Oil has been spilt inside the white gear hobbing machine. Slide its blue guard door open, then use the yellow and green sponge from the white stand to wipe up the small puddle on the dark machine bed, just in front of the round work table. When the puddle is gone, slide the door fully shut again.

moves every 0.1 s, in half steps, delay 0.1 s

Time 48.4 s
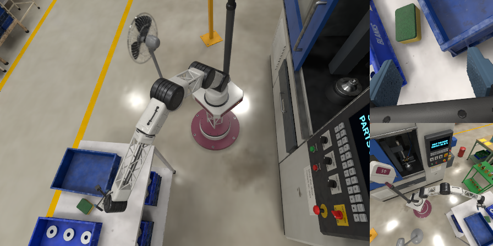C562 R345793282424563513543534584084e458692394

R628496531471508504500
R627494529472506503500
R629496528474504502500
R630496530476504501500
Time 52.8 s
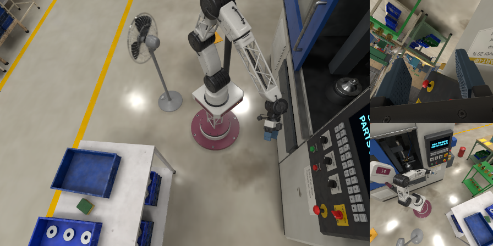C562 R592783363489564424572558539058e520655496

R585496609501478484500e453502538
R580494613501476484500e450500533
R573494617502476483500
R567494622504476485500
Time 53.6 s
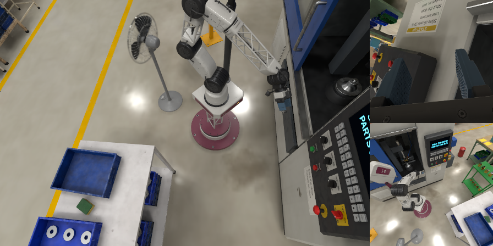C562 R621781413528563427566542562058e496659509

R532496626509474488500
R527496625509476488500
R523498623507476490500e438510477
R521496622507476490500e444508469
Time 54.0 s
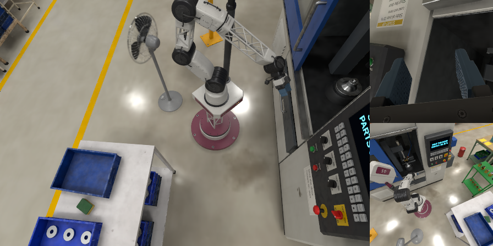C562 R628780442546563438556533576058e478663506

R519496621508476491500
R519496621508474491500
R517496620508474491500
R519496618511476492500
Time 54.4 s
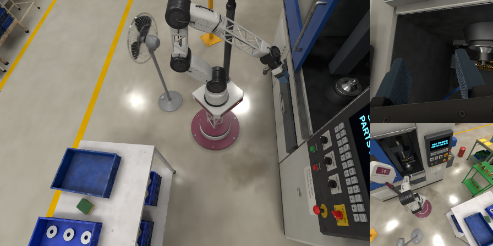C562 R631779464559563449546527585058e471664499

R518496617511478492500
R519496618510478490500
R517496620512478489500
R517494622512480489500e515510446
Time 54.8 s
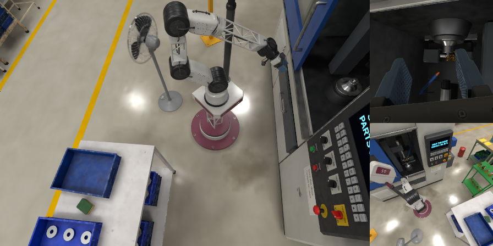C562 R636778492571561465532516593058e467668485

R518496624514480489500
R522496629514478489500
R523496633513478490500
R535496629513478490500
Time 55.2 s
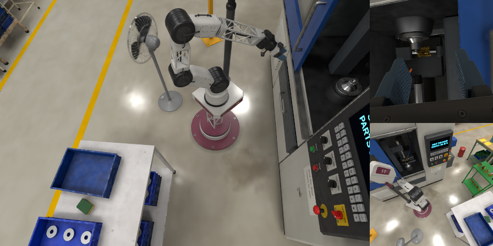C562 R639777515578558479521507597058e472670477

R559500605511484494500
R583504573508490497500
R590506537e586492548
R584506509e572494546
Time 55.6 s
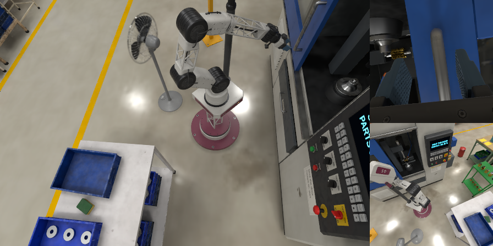C562 R652777534582556490512500599058e487671478

R569504495e555496536
R551504494
R526502495
hold
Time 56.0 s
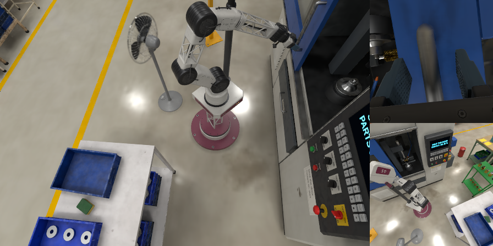C562 R665778534582556490512500599058e500670486

R500500500
hold
R500500500500500500460
R500500500500500500460
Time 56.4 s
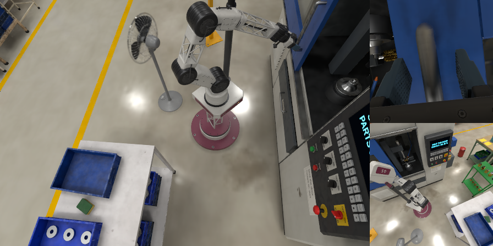C562 R665778534582556490512500599058e500670486

R500500500500500500460
hold
R500500500500500500460
R500500500500500500465
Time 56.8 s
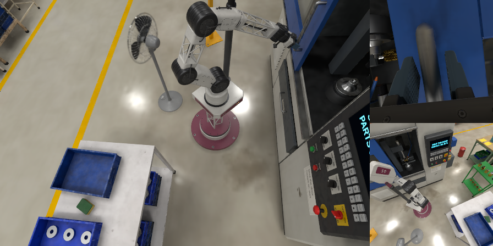C562 R665778534582556490512500599028e500670486

hold
hold
hold
R499500488
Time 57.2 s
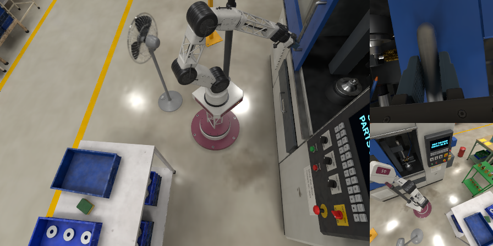C562 R665778534582556490512500599022e500670486

R497500472
R495500451
R493500438
R492500426
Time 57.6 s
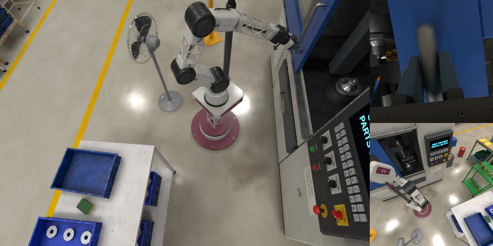C562 R664778528582556491511500599022e498671486

R491500419
R490500407
R489500398
R487500390
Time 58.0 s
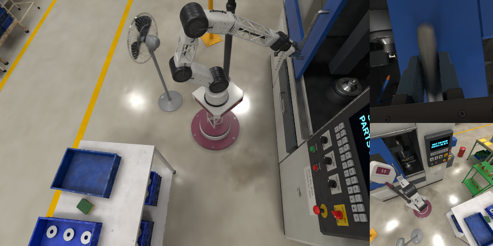C562 R662778509582556492510500600022e488672489

R487500387
R487500387
R489500388
R488500391
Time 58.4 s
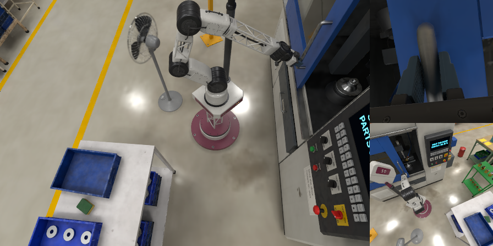C562 R660778487582556492509500600022e482673496

R488500391
R488500391e509506538
R488500391e515508536
R488500391
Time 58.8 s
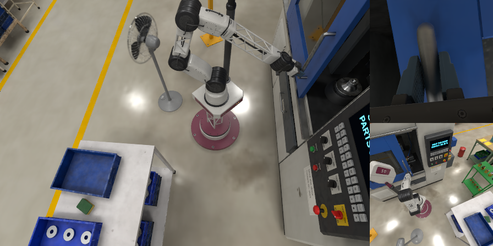C562 R657778469582556492510500600022e483673503

R489500388
R487500387
R488500384
R488500381e550504510
